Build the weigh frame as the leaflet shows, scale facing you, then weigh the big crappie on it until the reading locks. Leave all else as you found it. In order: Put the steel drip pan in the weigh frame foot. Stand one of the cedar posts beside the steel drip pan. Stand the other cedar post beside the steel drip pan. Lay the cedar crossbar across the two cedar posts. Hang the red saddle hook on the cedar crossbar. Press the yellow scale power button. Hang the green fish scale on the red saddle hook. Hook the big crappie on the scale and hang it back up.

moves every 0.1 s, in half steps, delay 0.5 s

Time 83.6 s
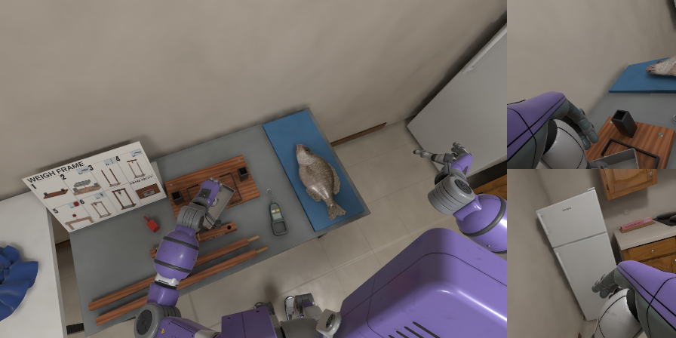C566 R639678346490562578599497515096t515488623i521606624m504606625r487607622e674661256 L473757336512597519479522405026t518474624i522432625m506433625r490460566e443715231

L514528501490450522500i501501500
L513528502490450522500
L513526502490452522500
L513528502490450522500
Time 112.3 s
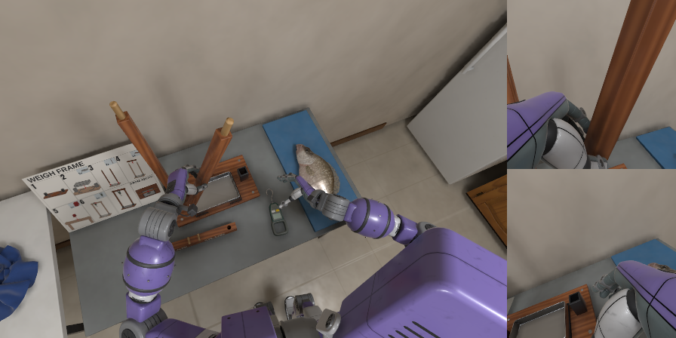C566 R532742334424565494506516598096t515488623i521606624m504606625r487607622e638714286 L468699329550580533534517408022t519468626i523431625m503432623r490460566e438707228

L536522542506500483500
L520520523504500491500
hold
L500500500
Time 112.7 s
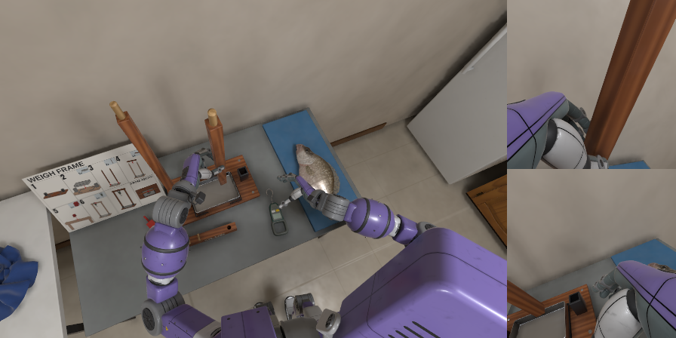C566 R532742334424565494506516598096t515488623i521606624m504606625r487607622e638714286 L481695342568561542537521409022t519468626i523431625m503432623r490460566e446715239

hold
hold
hold
L497508499502506499500
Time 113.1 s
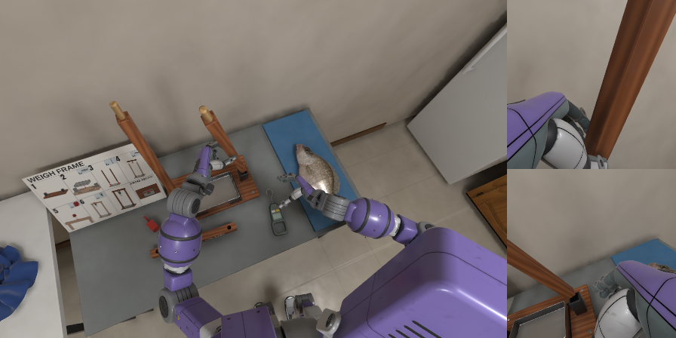C566 R532742334424565494506517598096t515488623i521606624m504606625r487607622e638714286 L488697350574551544539521410022t519468626i523431625m503432623r490460566e454721245

L497516499506512499500
L494522501508514498500
L494520501508514498500
L496520500
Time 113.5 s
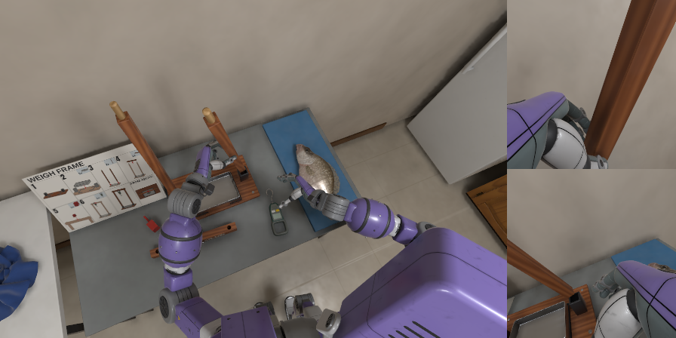C566 R532742334424565494506516598096t515488623i521606624m504606625r487607622e638714286 L488697350574551545539522411022t519468626i523431625m503432623r490460566e455721244

L499520498502504499500
L497516490
L494508482
L493500481498500501500
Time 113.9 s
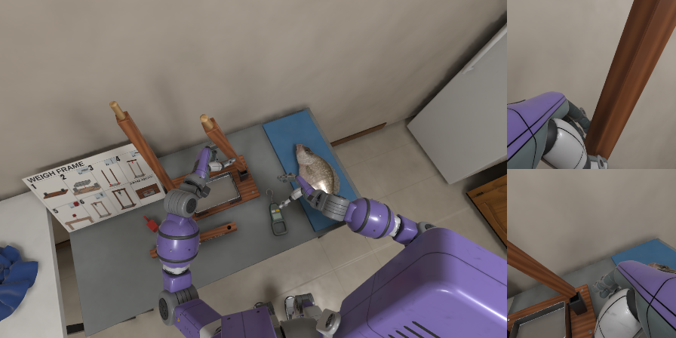C566 R532742334424565494506517598096t515488623i521606624m504606625r487607622e638714286 L487701350577549541532525409022t519468626i523431625m503432623r490460566e454722243

L496496489497500502500
L507492519489500504500
L520488551482500508500
L530486575475500510500
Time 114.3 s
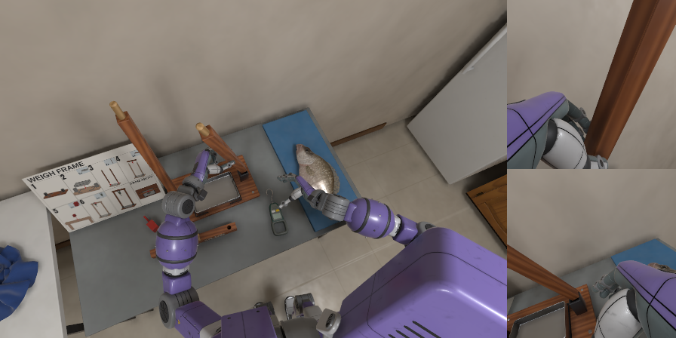C566 R532742334424565494506517598096t515488623i521606624m504606625r487607622e638714286 L486704349579548539530526408022t519468626i523431625m503432623r490460566e455723241

L532490583474500511500
L532496579475500510500
L527500567478498510500
L518502538488498507500
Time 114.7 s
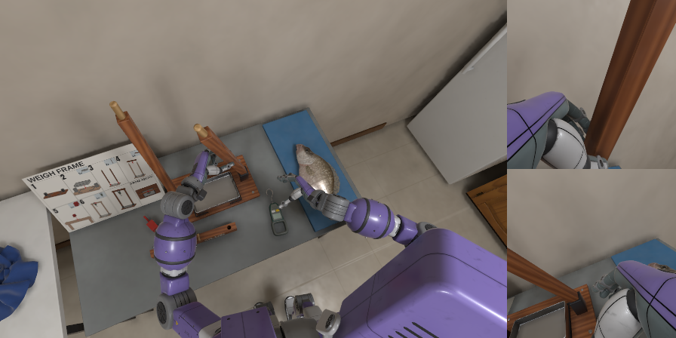C566 R532742334424565494506516598096t515488623i521606624m504606625r487607622e638714286 L487704349578551536529522407022t519468626i523431625m503432623r490460566e453722241

L506500515
hold
hold
L505510509497500502500
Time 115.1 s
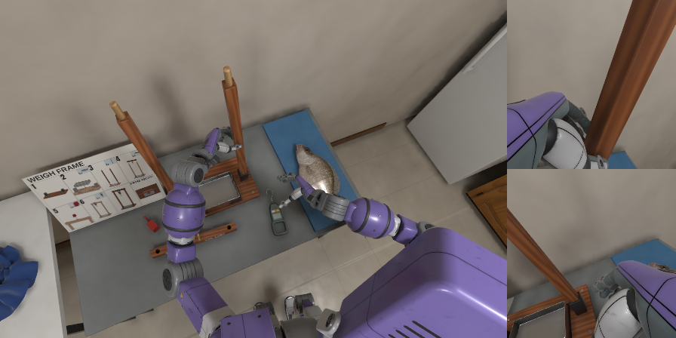C566 R532742334424565494506516598096t515488623i521606624m504606625r487607622e638714286 L492703363575561527528509404022t519468626i523431625m503432623r490460566e457712261

L508524518493500504500
L509542516
L504554507
L500560500
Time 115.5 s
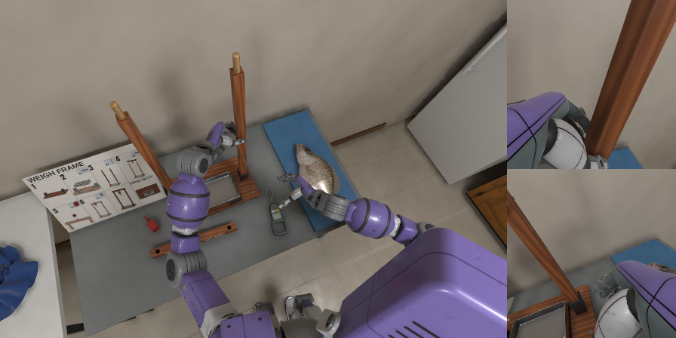C566 R532742334424565494506517598096t515488623i521606624m504606625r487607622e638714286 L494703368573564524528504404022t519468626i523431625m503432623r490460566e460709267

L497546499
L500528500
hold
hold
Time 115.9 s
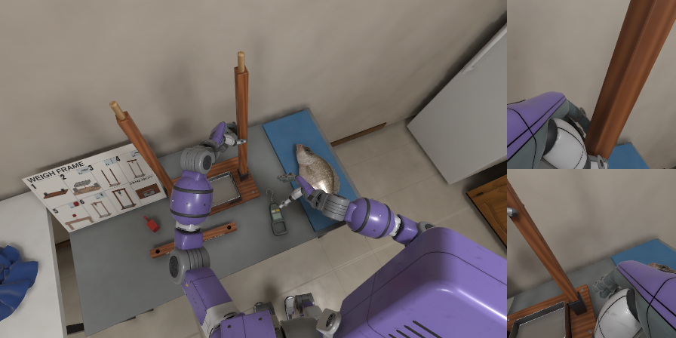C566 R532742334424565494506517598096t515488623i521606624m504606625r487607622e638714286 L496710371571567522528501404022t519468626i523431625m503432623r490460566e461708268

hold
hold
Ri501500500r500492501
Ri502500500m501500500r500462496
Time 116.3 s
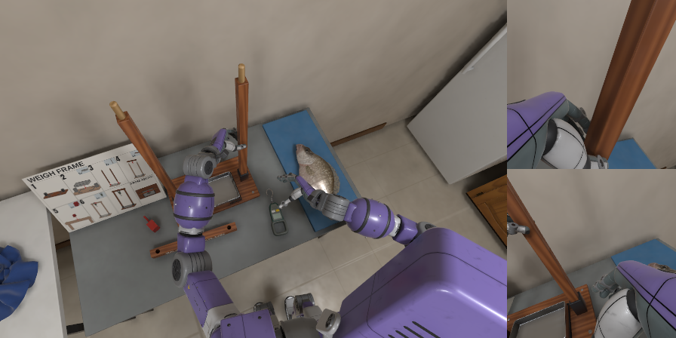C566 R532742334424565494506516598096t515488623i521606624m504606625r487607622e638714286 L496717371572566522528502404022t519468626i523431625m503432623r490460566e463712266

Ri502500500m502500500r502438471
Rr502448450
Rr503475455
Rr501496475
hold
Rr500501496
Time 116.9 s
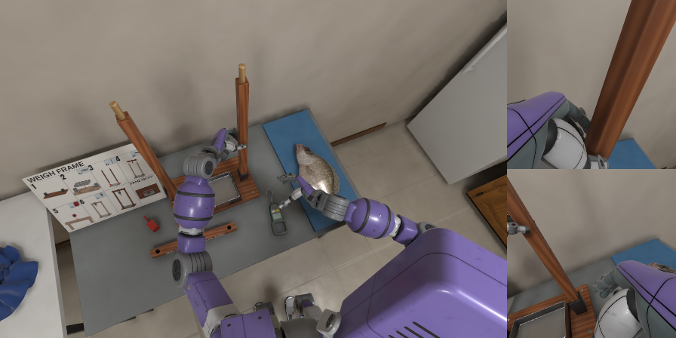C566 R532742334424565494506517598096t515488623i522605624m504606625r487591623e638714286 L496717371572566522528502404022t520468626i523431625m503432622r490460566e463712266

Lt500482494i500508498m500507497
L497504499t501500500i500501500m500501500
Lt500501500i500499500m500499500
L495502499t499501500i500498500m500498500
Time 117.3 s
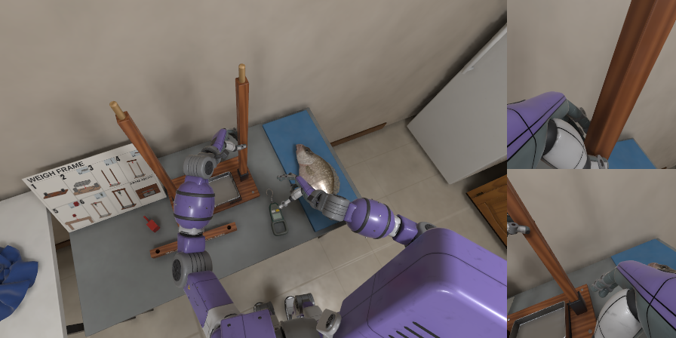C566 R532742334424565494506517598096t515488623i523606624m506606625r490540570e638714286 L496717371572566522528502404022t520468626i523431625m503432622r490460566e463712266

L484496496t499501500i500498500m500498500
L463488489t499502499i500498500m500497500
L450482478503502501500t498512498i500492500m501491501
L447480468507504500500t497517499i500486501m502484502
L464480454518510503500t497517499i500486500m502484502
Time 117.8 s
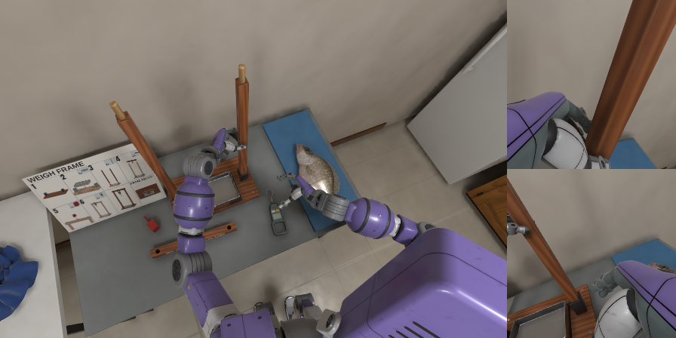C566 R532742334424565494506517598096t515488623i523606624m506606625r490541566e638714286 L495718371571566522528502404025t521470626i523430625m503431623r490460566e463713266

L491482436534518506500t497510500i500492500m502491501
L519482424544526509500t498504500i500499500m501498501
L538484425549528509500i500502500m501502500
L552486431552526509500i500504500m501503500
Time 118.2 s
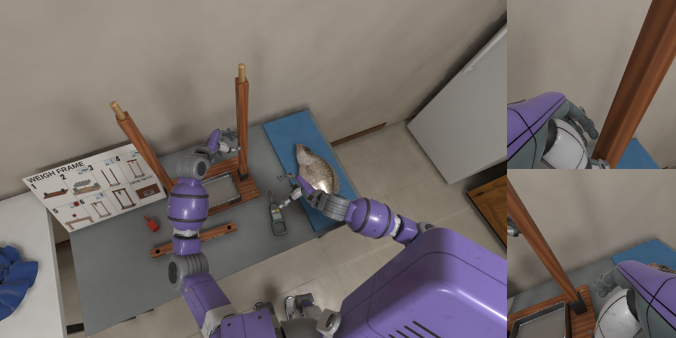C566 R532742334424565494506516598096t515488623i523606624m506606625r490541566e638714286 L489716369571566522528502404033t519474625i523425625m503426623r490460566e460712264

L561490434552526509500m501504500
L572490437553524511500
L578490443552518509500
L581492448552514509500
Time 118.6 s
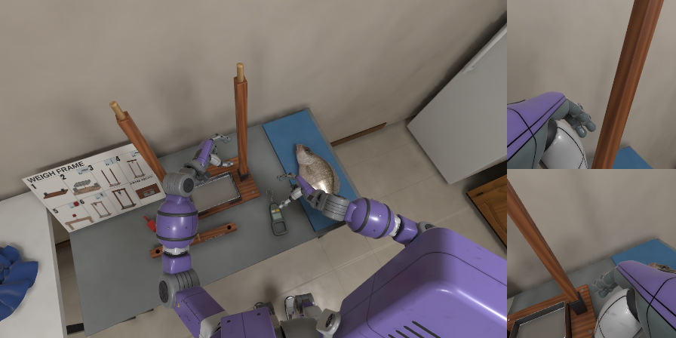C566 R532742334424565494506517598096t515488623i523606624m506606625r490541566e638714286 L486712357571564528516523404064t516491625i523412625m506412625r490460566e454717252

L583494452552512509500
L575492459547508510500
L570492464542506508500
L551494473529504506500
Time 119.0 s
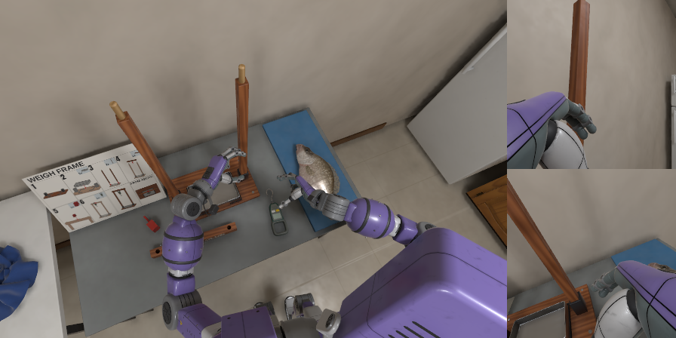C566 R532742334424565494506517598096t515488623i523606624m506606625r490541566e638714286 L498709343572558538497557418060t515491625i523416625m507416625r490460566e457726239

L525498488
L507500496504502500500
hold
hold
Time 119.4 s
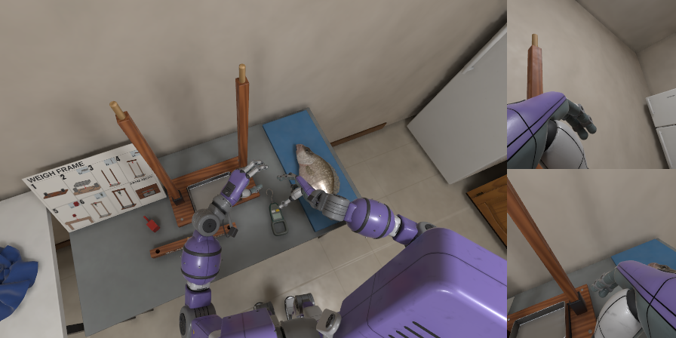C566 R532742334424565494506517598096t515488623i523606624m506606625r490541566e638714286 L514707334572547551487581443059t515491625i523416625m507416625r490460566e468735231

hold
R498490501501500502500e493514483 L500492500
R499470503503500501500e474530455 L500472500503500501500e504478502
R499454503e457532434 L500454500e508462502
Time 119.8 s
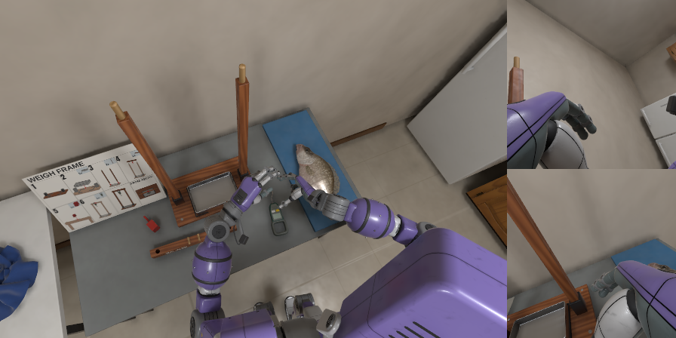C566 R532742334424565494506516598096t515488623i523606624m506606625r490541566e638714286 L521706331572542556484588455059t515491625i523416625m507416625r490460566e474738228

R501458502e450526430 L499456498e512456497
R501480497e447528432 L500476500e513464495
R502508496497502499500e451534443 L501506502496500500500e512486493
R500514496497502499500e468530465 L501514502
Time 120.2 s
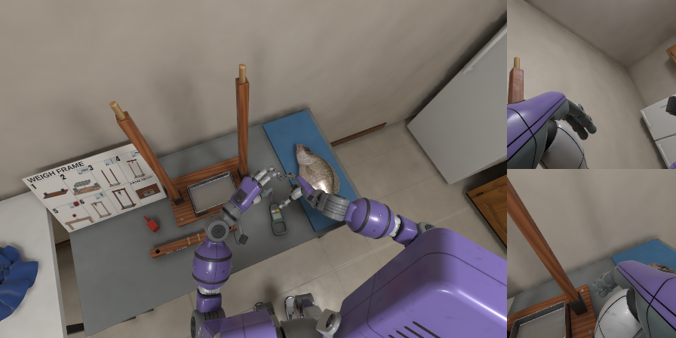C566 R532741334424565494506516598096t515488623i523606624m506606625r490541566e637715285 L521705331572541556484588455059t515491625i523416625m507416625r490460566e474738228

Re486516487 L500508500497500499500
hold
R501496502500500500500
hold
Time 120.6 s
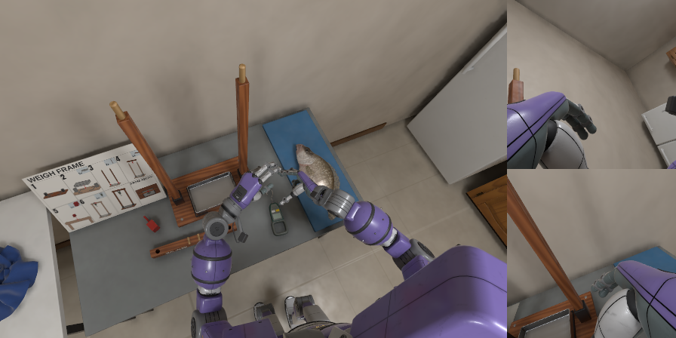C566 R532732335424565495506515599096t515488623i523606624m506606625r490541566e628720272 L521697330572541556484589457059t515491625i523416625m507416625r490460566e476730228

B500502500
B500504501
B500507502
B501511503
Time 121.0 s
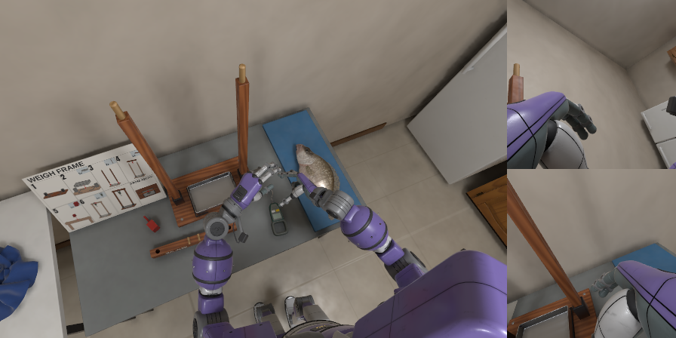C566 R532734334424565494507516598096t515488623i523606624m506606625r490541566e624724268 L521699331572541556484588455059t515491625i523416625m507416625r490460566e477730228

L498500501 B502514503
B502517504
B502520504
B502523505
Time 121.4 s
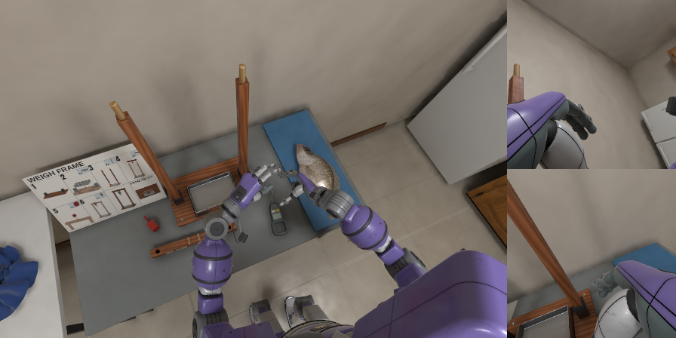C566 R532734334424565494507517598096t515488623i523606624m506606625r490541566e623724268 L520699330572542556484588455059t515491625i523416625m507416625r490460566e476730228

B502525506
B503527506
B503530507
B503532507
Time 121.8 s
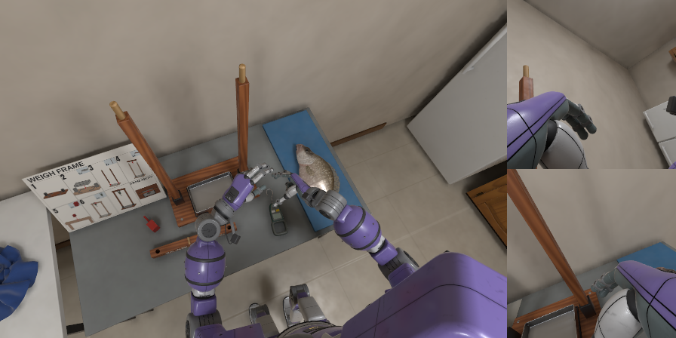C566 R525734333424565493506517598096t515488623i523606624m506606625r490541566e617724268 L514699330571542556484588455059t515491625i523416625m507416625r490460566e471730226

R497500499 B503534508
B504536508
B504538508
B504540509
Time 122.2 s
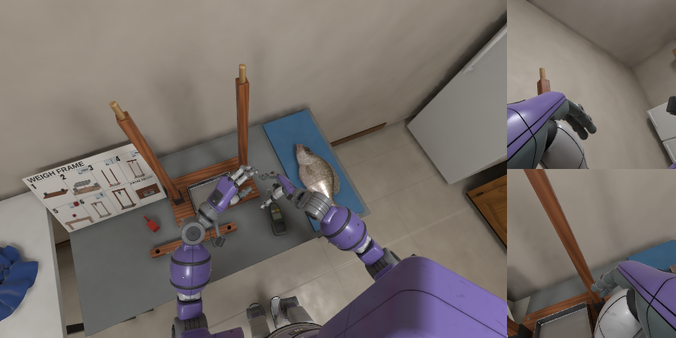C566 R515734332424565492504517599096t515488623i523606624m506606625r490541566e607724268 L504699328571541557485588455059t515491625i523416625m507416625r490460566e461730224

B504540509
B504541510
B504541509
B504542509
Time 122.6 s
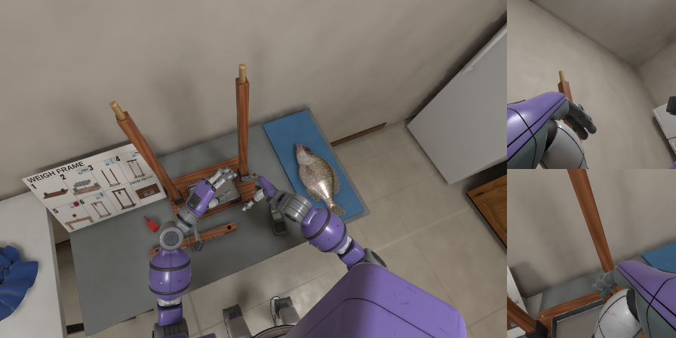C566 R497734329424565491502517599096t515488623i523606624m506606625r490541566e592724267 L486698325569541559486588454059t515491625i523416625m507416625r490460566e447730220

B504543509
B504542510
B504542510
B504541509
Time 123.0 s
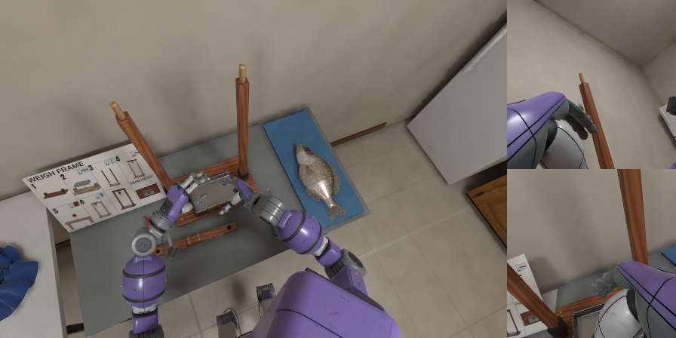C566 R478734326425565489499517599096t515488623i523606624m506606625r490541566e574724267 L467699321568541561487588454059t515491625i523416625m507416625r490460566e431730216

B504540509
B504539509
B503539509
B503537508
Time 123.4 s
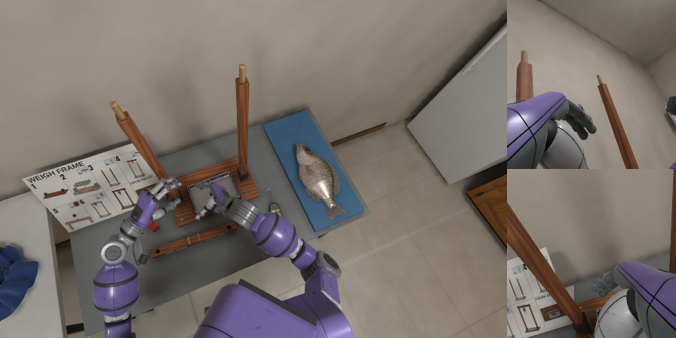C566 R458734322425565487497517599096t515488623i523606624m506606625r490541566e556724265 L447699317566541562489588454059t515491625i523416625m507416625r490460566e413730210

B503535508
B504533508
B503530507
B503528506
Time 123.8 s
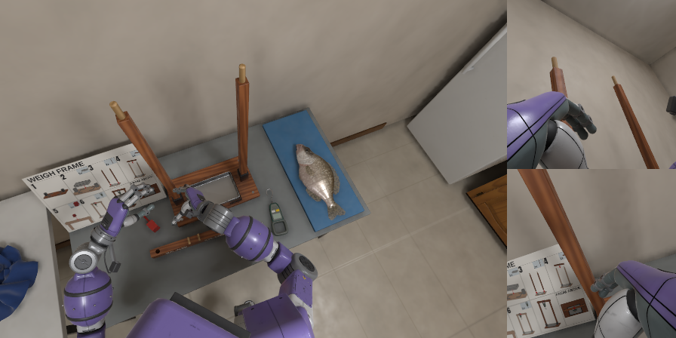C566 R439734317426565485494517598096t515488623i523606624m506606625r490541566e538724263 L428699312564541564490588453059t515491625i523416625m507416625r490460566e397730205

B503527506
B503524505
B502522505
B501518504
